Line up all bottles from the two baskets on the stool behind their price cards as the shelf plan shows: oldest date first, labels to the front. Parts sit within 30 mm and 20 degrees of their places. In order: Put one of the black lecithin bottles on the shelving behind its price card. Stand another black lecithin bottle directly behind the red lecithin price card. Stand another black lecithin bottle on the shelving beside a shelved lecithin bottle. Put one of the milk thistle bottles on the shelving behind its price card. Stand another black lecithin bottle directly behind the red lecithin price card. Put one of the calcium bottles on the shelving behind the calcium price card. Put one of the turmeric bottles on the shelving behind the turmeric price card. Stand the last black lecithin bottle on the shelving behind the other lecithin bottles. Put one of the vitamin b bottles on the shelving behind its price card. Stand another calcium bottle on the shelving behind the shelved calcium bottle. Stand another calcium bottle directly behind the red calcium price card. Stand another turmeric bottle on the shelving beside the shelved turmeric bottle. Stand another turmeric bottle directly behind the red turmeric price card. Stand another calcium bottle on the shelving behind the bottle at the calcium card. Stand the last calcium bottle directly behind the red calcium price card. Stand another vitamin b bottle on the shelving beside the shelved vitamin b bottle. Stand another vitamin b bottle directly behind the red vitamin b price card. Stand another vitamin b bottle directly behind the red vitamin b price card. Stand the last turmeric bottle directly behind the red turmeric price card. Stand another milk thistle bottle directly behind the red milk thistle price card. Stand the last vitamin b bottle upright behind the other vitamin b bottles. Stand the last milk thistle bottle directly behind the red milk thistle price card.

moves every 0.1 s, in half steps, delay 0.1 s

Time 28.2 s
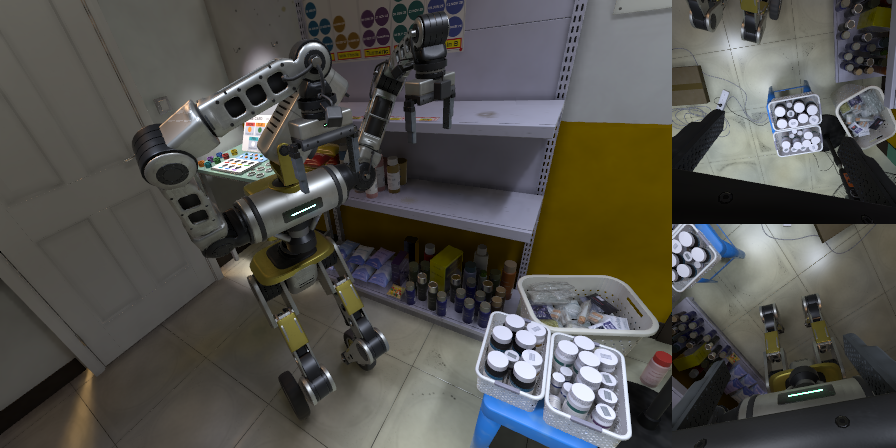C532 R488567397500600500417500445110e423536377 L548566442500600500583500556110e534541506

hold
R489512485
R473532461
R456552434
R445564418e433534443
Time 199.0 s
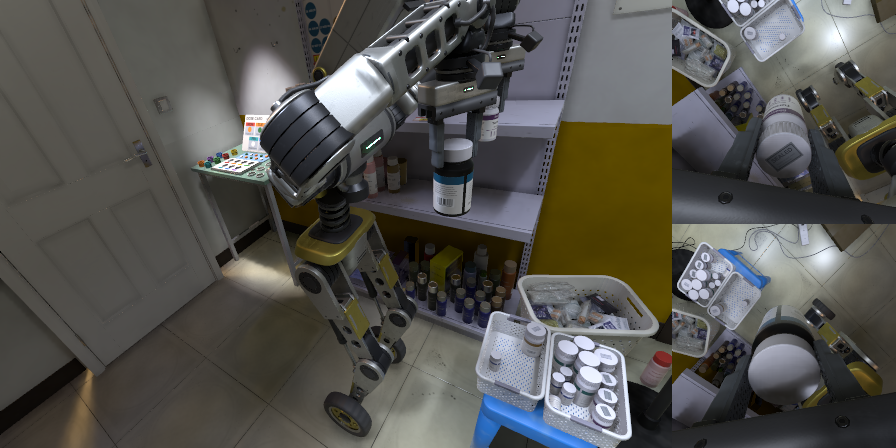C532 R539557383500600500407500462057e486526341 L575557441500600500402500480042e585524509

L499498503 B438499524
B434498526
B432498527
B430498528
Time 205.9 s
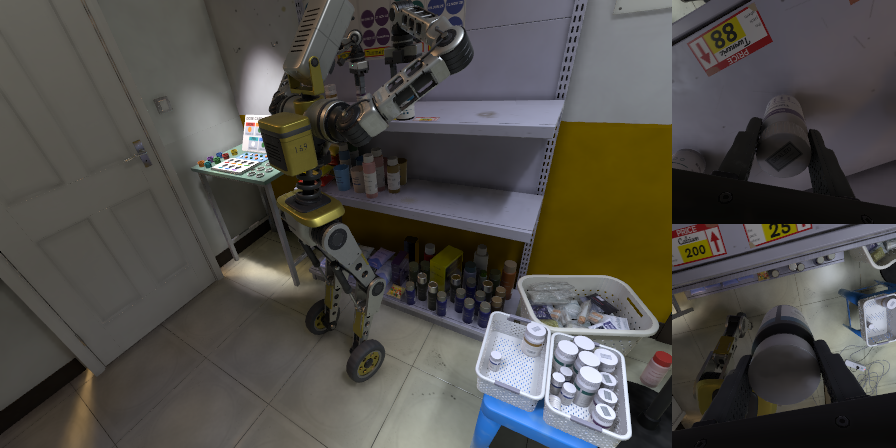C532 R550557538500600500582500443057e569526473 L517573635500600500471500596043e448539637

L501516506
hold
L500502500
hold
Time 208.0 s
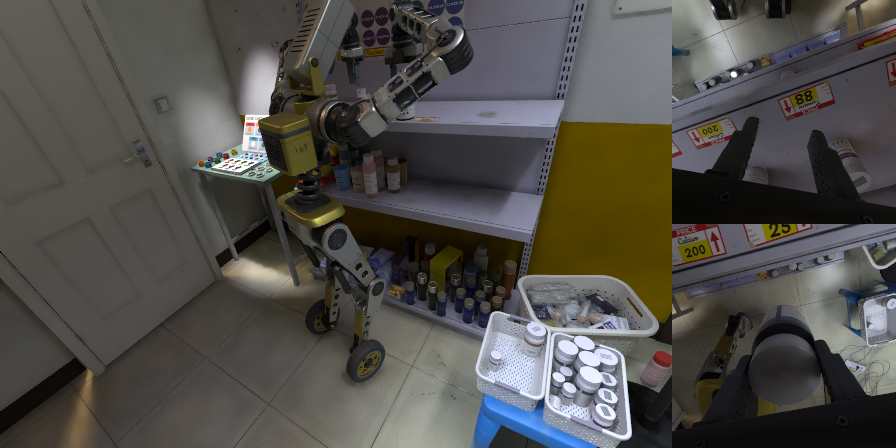C532 R550557538500600500582500443057e569526473 L510556594500600501462499592049e448520627

hold
hold
hold
hold
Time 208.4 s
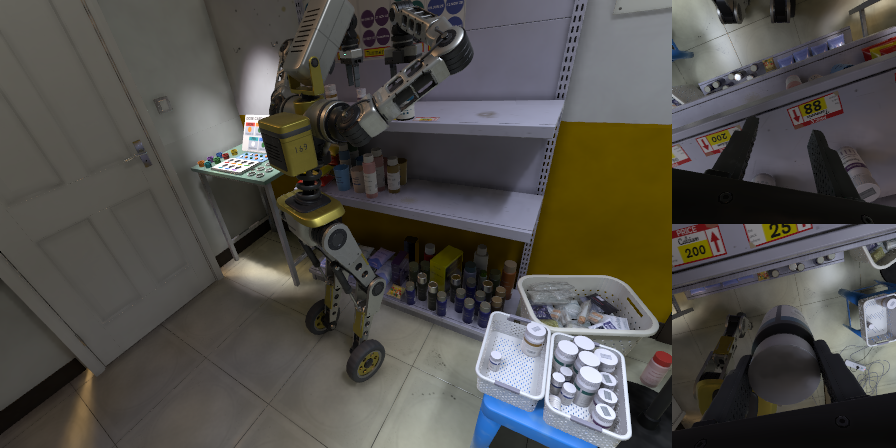C532 R550557538500600500582500443057e568526473 L509557593500600500462500592049e448520627

B499500502
B495500510
B490500521
L497498500 B485500532
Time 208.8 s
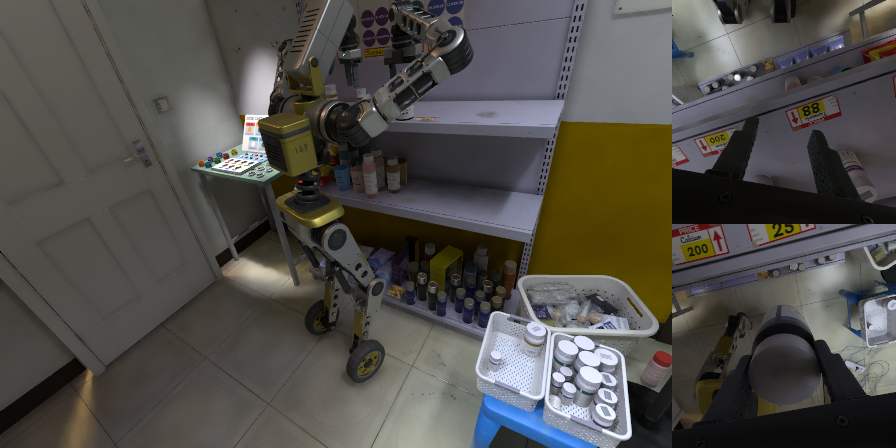C532 R548557540500600500584500446057e568526475 L506557593500600500459500591049e443520625

L497498500500498500500 B481499542
R499498502 L497500500 B477499551
B473498559
R497498500 B469498567
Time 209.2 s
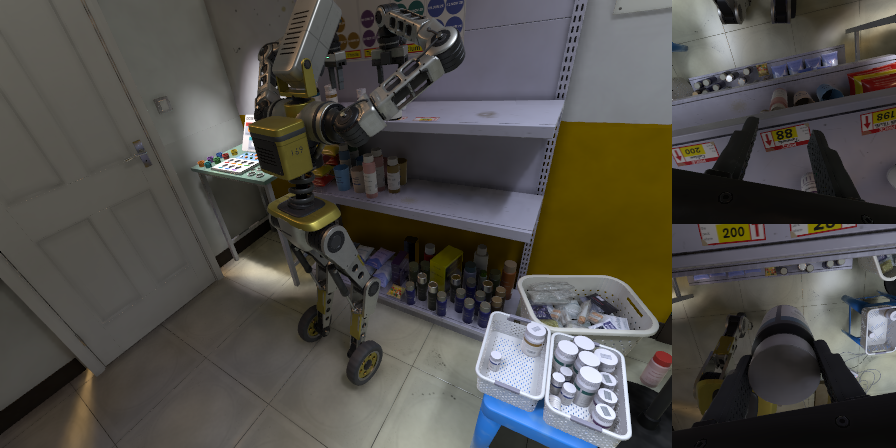C532 R536557546500600500591500459057e566526485 L486557593500600499445500584049e420520615

B467498573
B465498577
B464497579
B463497580
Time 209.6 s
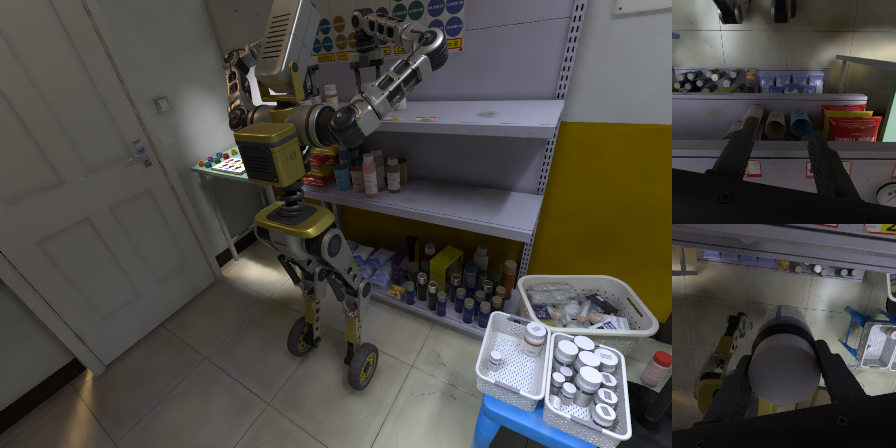C532 R516557552500600500598500480057e559526499 L457557586500600500428501569049e388520593

B464497579
B465498578
B467498574
B469498569
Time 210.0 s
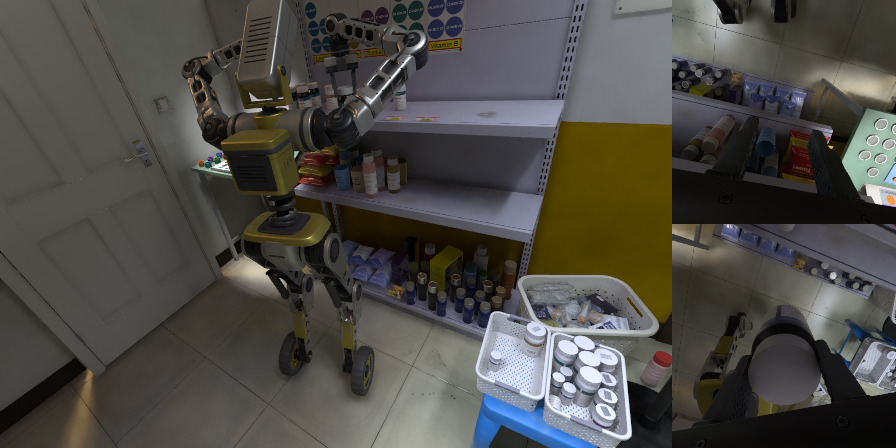C532 R495557553500600500600500503057e549526512 L430557573500600500414501551049e361520564

L500500500 B471498563
B475499555
B479499546
B483499536
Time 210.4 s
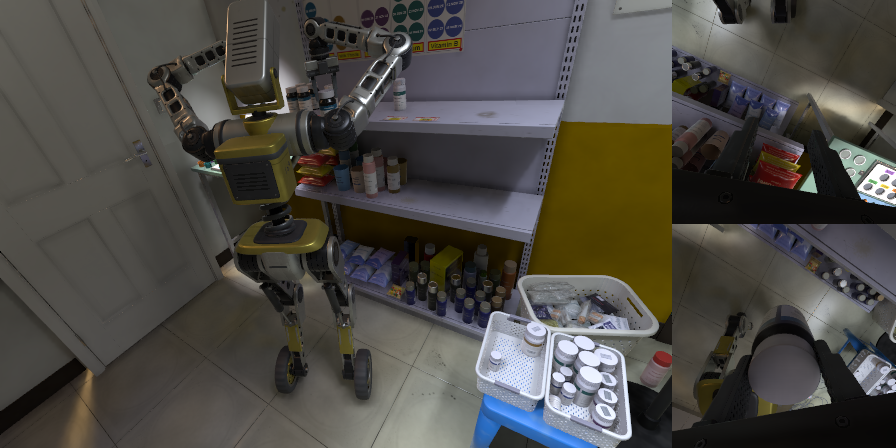C532 R480557550500600500598500520057e540526519 L412557559501600500407501535049e346520539

L502500502 B488500526
R502500500 B494500515
R502500502 L502500502 B500500507
B507500509
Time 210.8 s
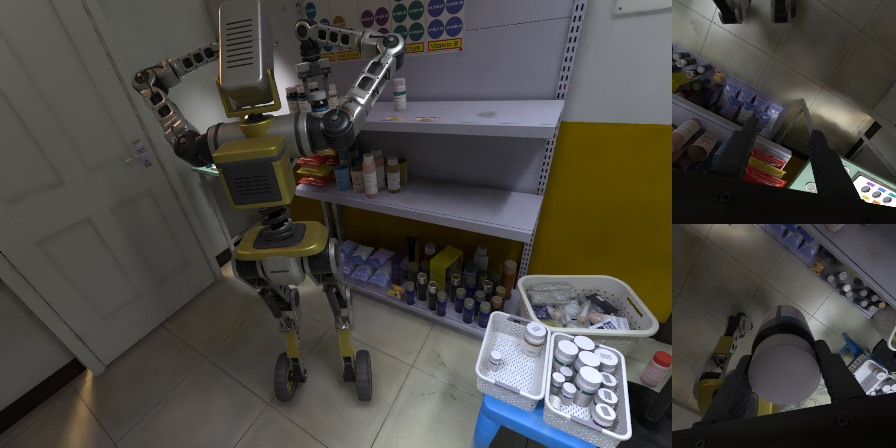C532 R475557549500600500597500526057e537526521 L407556555500600500405500530049e342520531

B517500520
B527501534
R496500504 B537502545
B545502555
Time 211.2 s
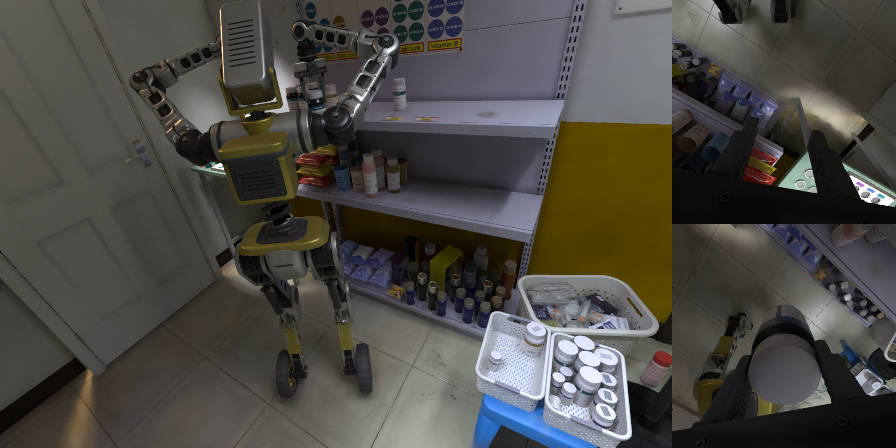C532 R468557563500600500594500534057e532526541 L400556562500600500402500522049e337520533

B552503564
L498500502 B557504570
B560504574
B562504577
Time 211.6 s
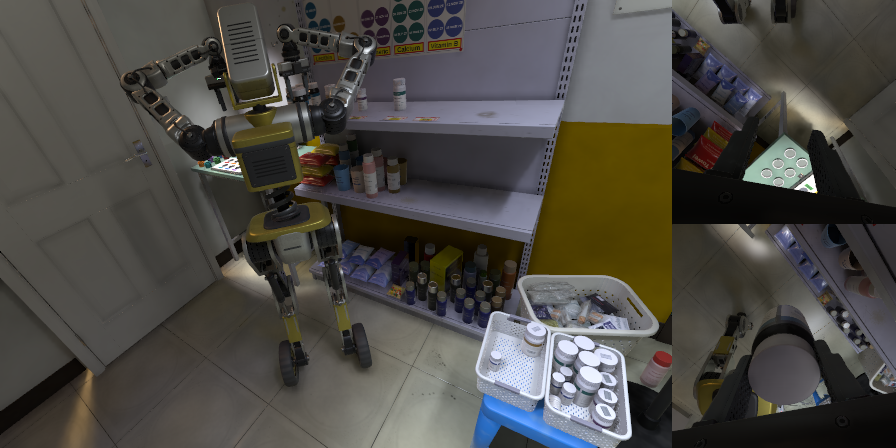C532 R447557592500600500585500552057e515526583 L381556577500600500400500501049e325520535

R498498500 B563505578
L499500498 B562505576
B558504572
B553503566
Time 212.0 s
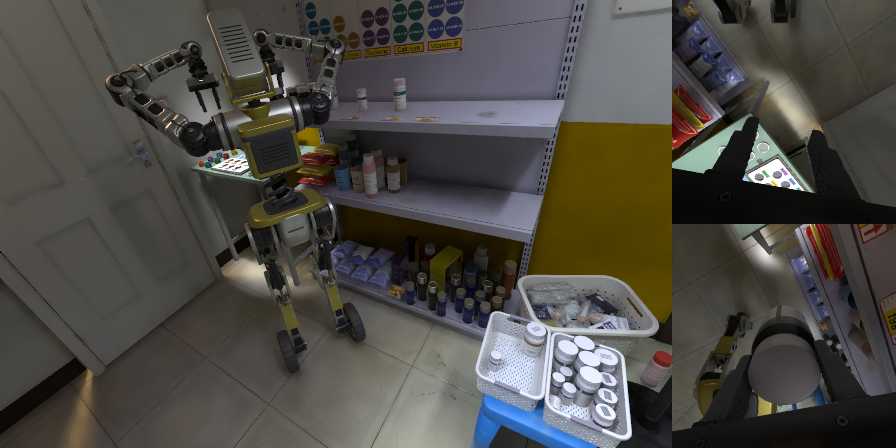C532 R421557616500600500573500568057e493526615 L359557588501600500402500481049e315520535

B547503559
L503500499 B540502550
R501498498 B531501539
R504498498 B521500526
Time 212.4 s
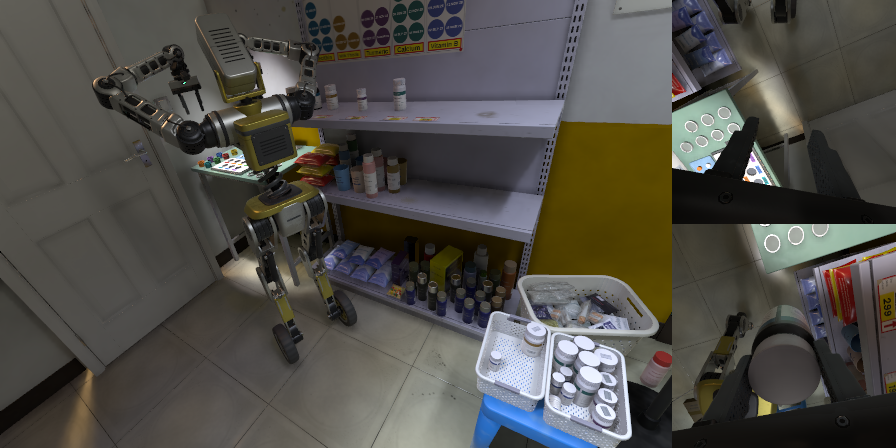C532 R394557632500600500560500580057e461526648 L338557593501600500407501464049e303520533

B511500514
L504498498
R504498498
hold
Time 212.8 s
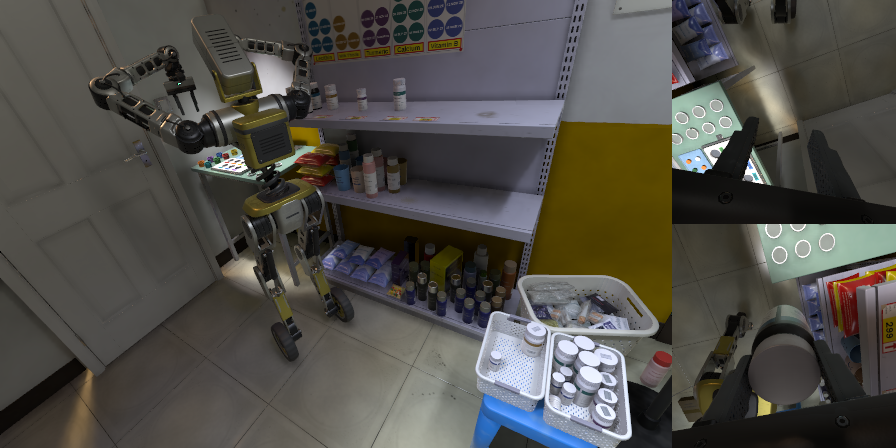C532 R391557633500600500558500582057e457526651 L336557593500600500408500462049e302520533

hold
L499500502
hold
hold
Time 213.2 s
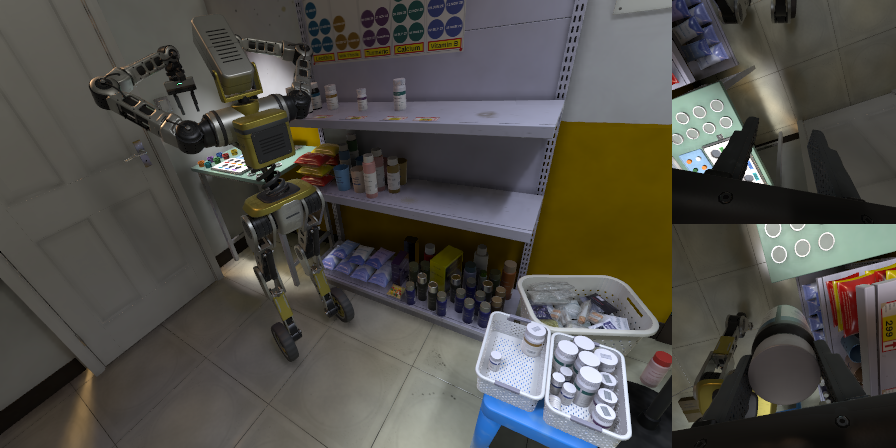C532 R391557633500600500558500582057e457526651 L336556593500600500408500462049e302520533

R500498500 L500498500
R500488500e500490500 L500490500e500490500
R500474500e500474500 L500476500e500474500
R501464498e500464500 L501466498e500464500
R501468498e500466500 L501468498e500468500
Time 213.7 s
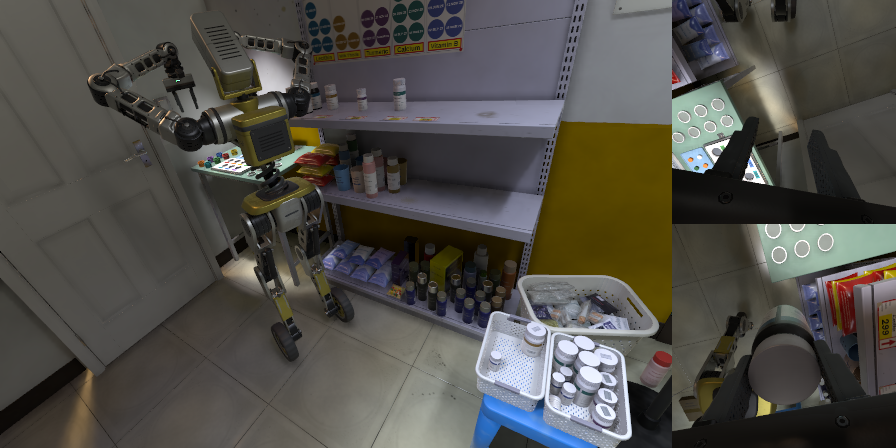C532 R391552633500600500558500582057e457521651 L336552593500600500408500462049e302516533

R500482500e500482500 L500482500e500482500
hold
hold
hold
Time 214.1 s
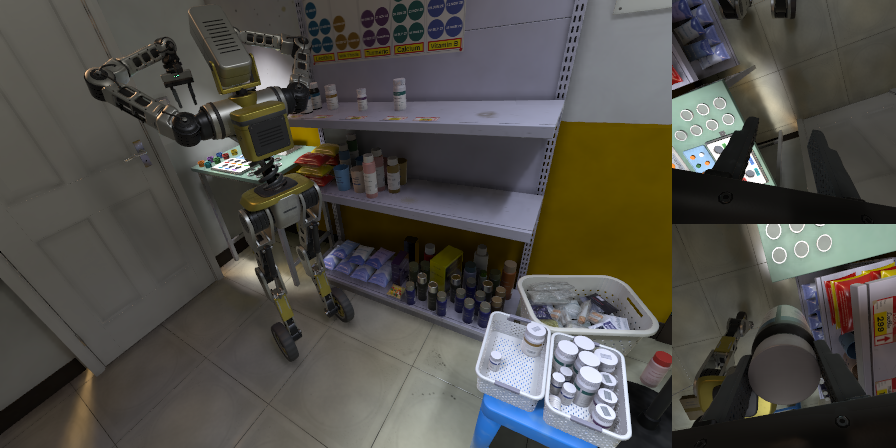C532 R391550633500600500558500582057e457519651 L336550594500600500408500462049e302514533

hold
R520482524503512500500e527486490
R543468550506526499500e554474475
R565454568510536502500e568470465
R574448576516542501500e568476462
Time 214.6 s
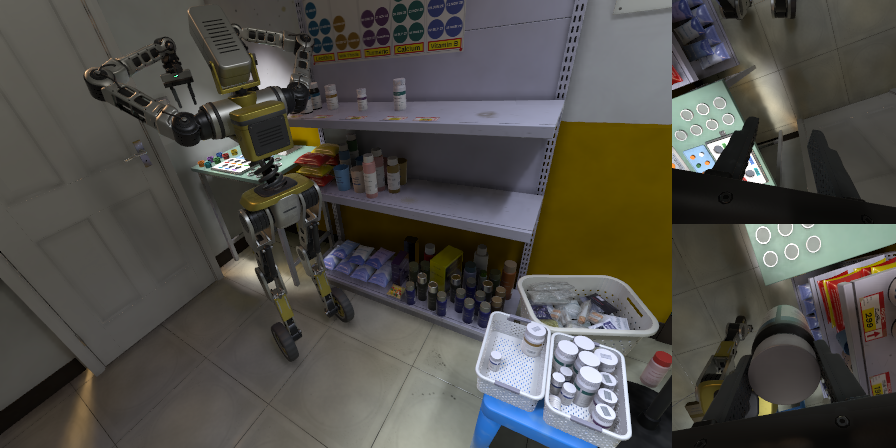C532 R397546640500600503567498574057e466515647 L336550594500600500408500462049e302513533

R576444576522544503500e561488469
R578448574527546504500e553500476
R579450579523546506500e549502478
R580454585519544508500e546498473
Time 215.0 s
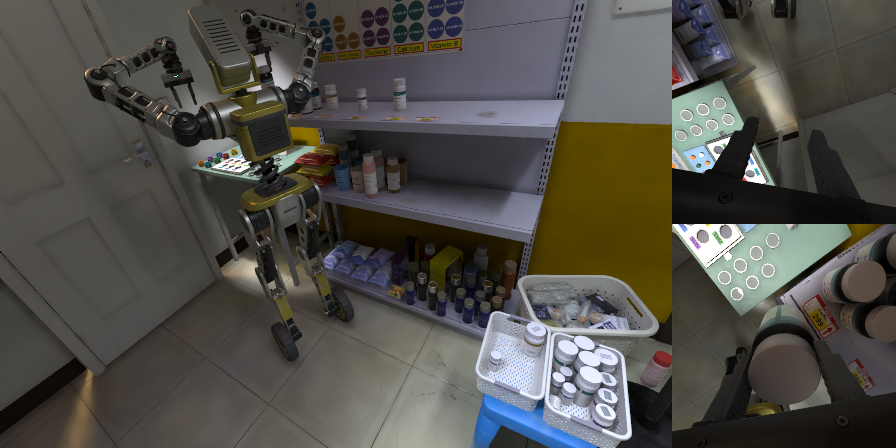C532 R413535657500598519588491547057e479514642 L336550593501600500408500462049e302513533

R582462592511544508500e538496473
R582468599506546509500e527498480
R584476603502544511500e516502491
R585486606502544511500e508508503
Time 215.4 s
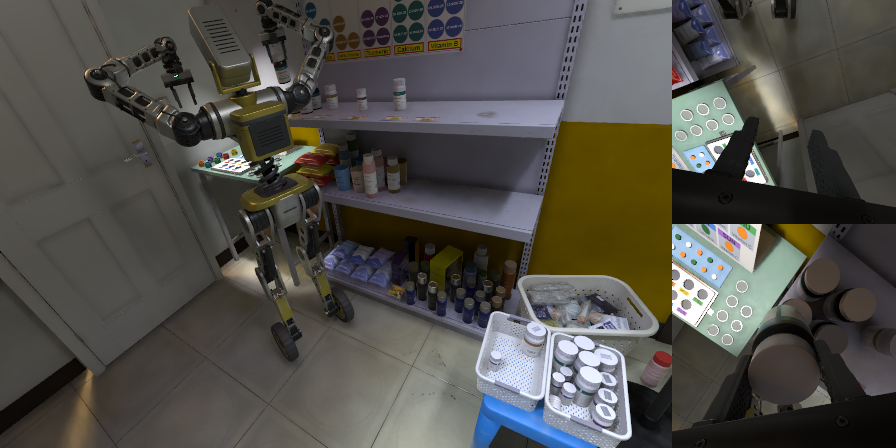C532 R430527677500597524599496516057e485514638 L336550593500600500408500462049e302513533

R586494607502544511500e500510510
R584502603503544510500e492510514
R570518585503538507500e492512514
R552536566501532506500e498518513
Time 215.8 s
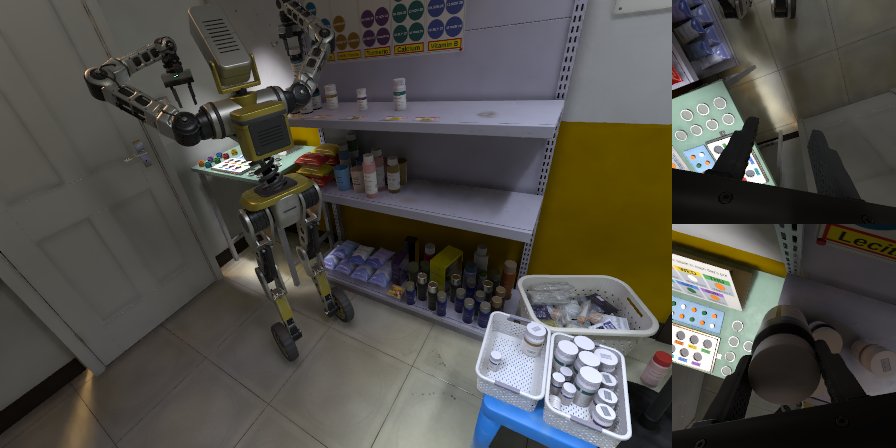C532 R448527699500597524599504484057e484516640 L336550594500600500408500462049e302513533

R531560546493532507500e503524517
R514586532484534509500e502530521
R505608528475538507500
R500620527472538505500
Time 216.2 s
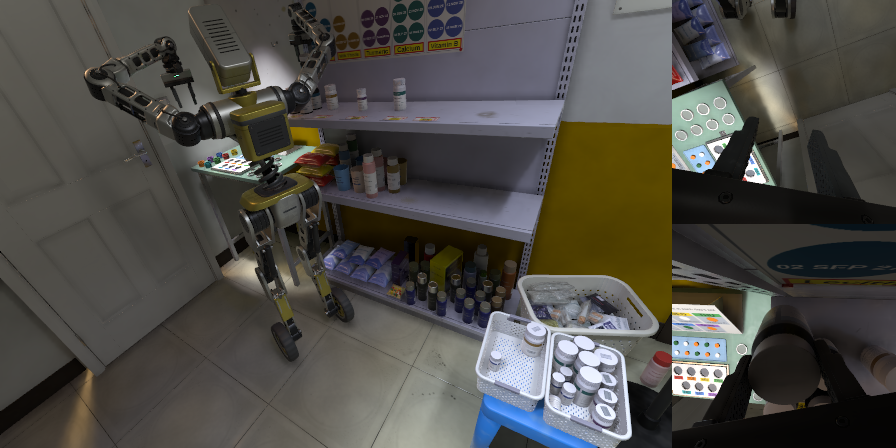C532 R454542708500599516591507460057e484523645 L336550593500600500408500462049e302513533

R498610520476526503500
R499590512484510501500
R501562506
R500540500e509508501
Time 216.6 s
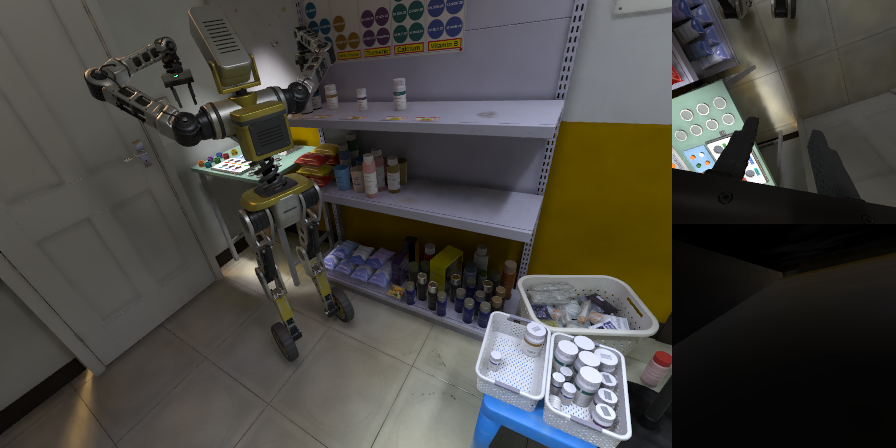C532 R454562712500600501584501445057e483529649 L336550594500600500408500462049e302513533

R500520500e506502499
hold
hold
hold
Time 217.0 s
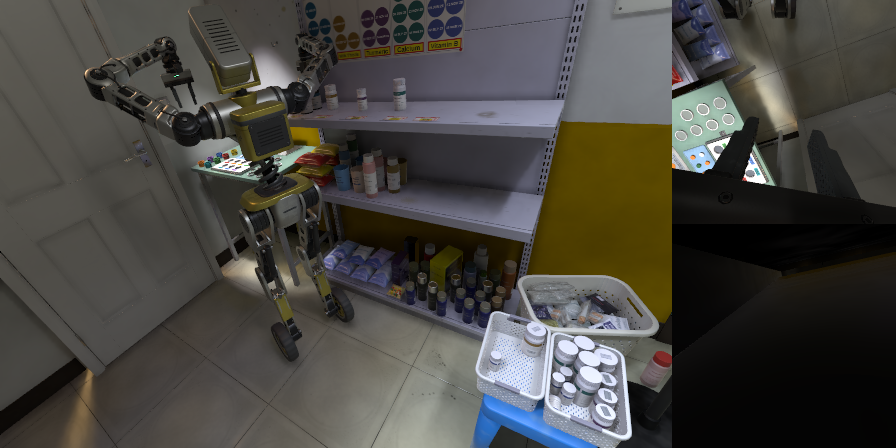C532 R454568712500600501584500446057e484531649 L336550593500600500408500462049e302513533

R500500500497500500510
R500500500497500500507
hold
R502500501500500500500
R500482500
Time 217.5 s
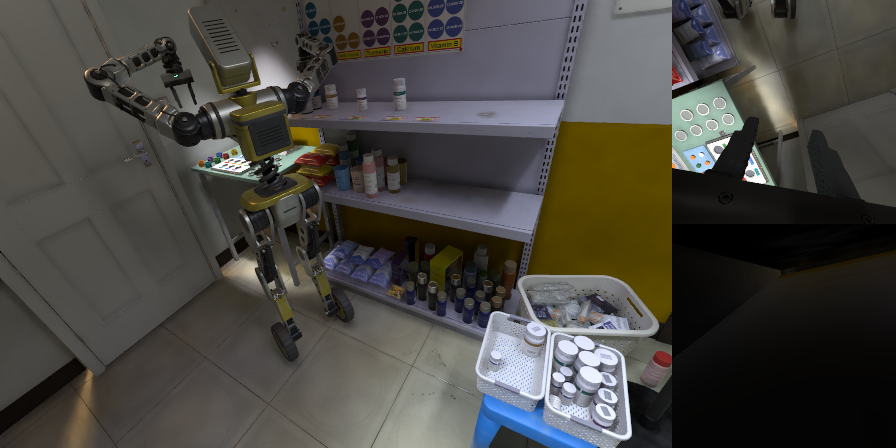C532 R454568712500600500584500446067e484531649 L336550593500600500408500462049e302513533

R497448498
R487422484497500500500
R469420464497498500500
R451436441500496500500e501470484
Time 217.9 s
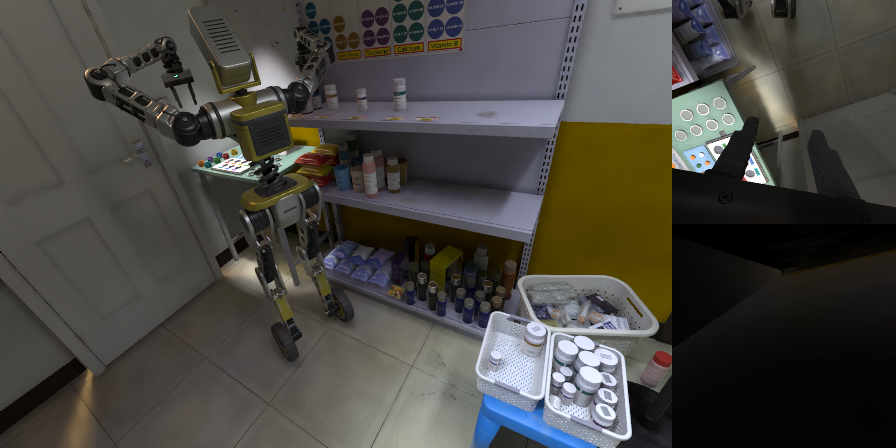C532 R452556710500600499584500445064e480525648 L336550594500600500408500462049e302513533

R435456422500494500500e515478479
R425478408500492500500e520488482
R418492404499492502500e515492486
R416500400497494500500e507490490
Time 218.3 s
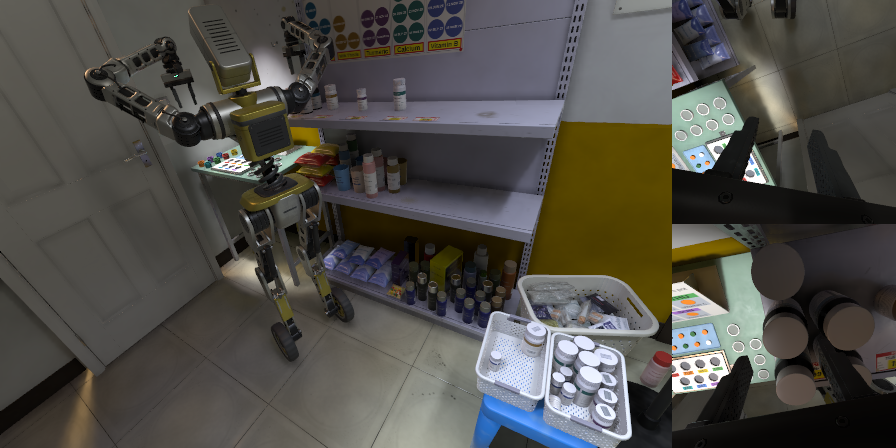C532 R438548693500600500586500450064e484522644 L336550593500600500408500462049e302513533

R416502400497494500500e496486495
R416502400499492502500e486480495
R415504401499492502500e477474494
R414502400499494502500
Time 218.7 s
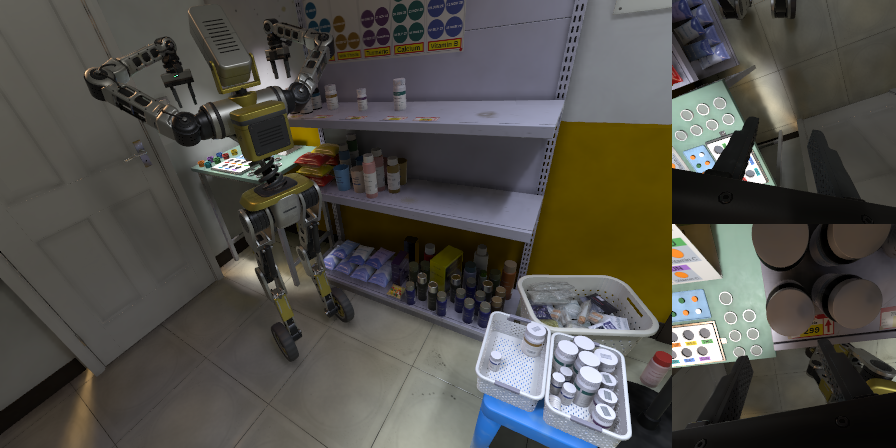C532 R421548671500600500589500454064e482518643 L336550593500600500408500462049e302513533

R415502399499494502500
R416504400497492500500
R416504400497492500500e444458490
R418502404499494502500e440456485
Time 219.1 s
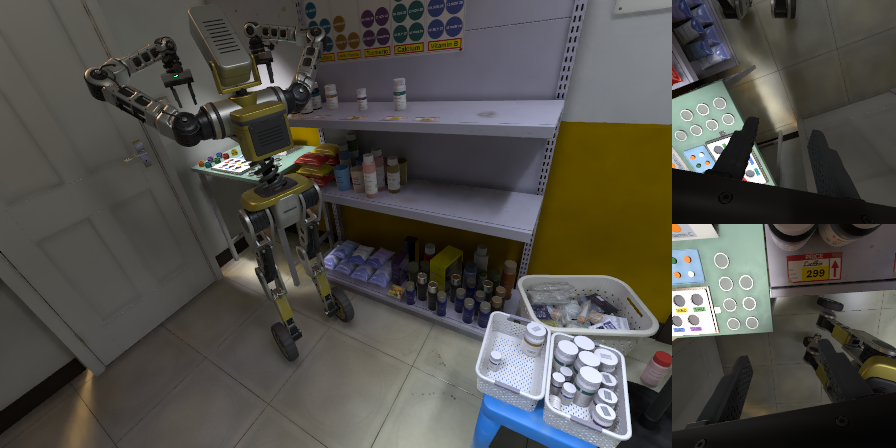C532 R404549650500600500591500459064e471510641 L336550593500600500408500462049e302513533

R424502413499494502500e440462485
R446502438
R475502470
R493502493499498502500
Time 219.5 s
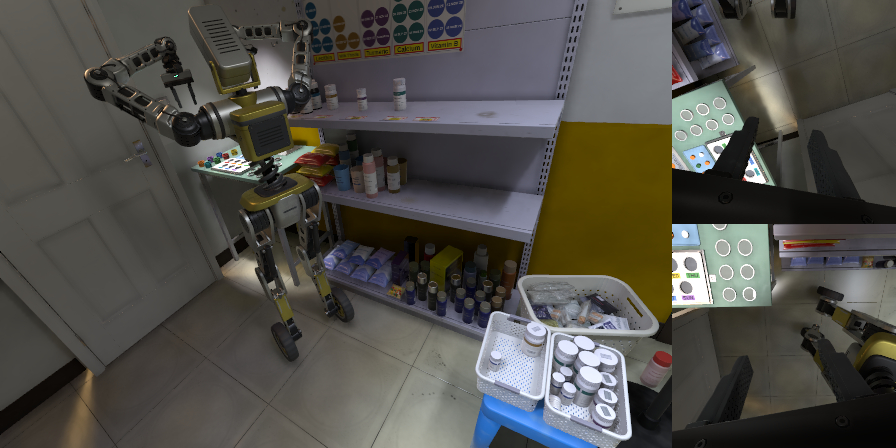C532 R391549634500600500592500462064e462504638 L336550593500600500408500462049e302513533

hold
hold
B499500499
B498500495
